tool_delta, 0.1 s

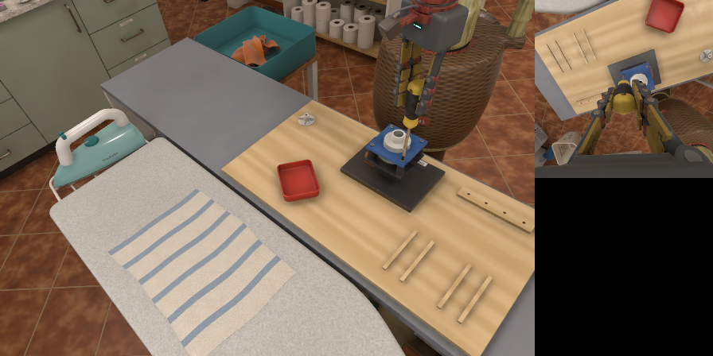R 220 460 572, 1 100 1, -47 0 88, 31. Camera 747, -9 75 66, 99 12 0

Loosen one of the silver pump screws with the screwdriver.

R500499500500501460491
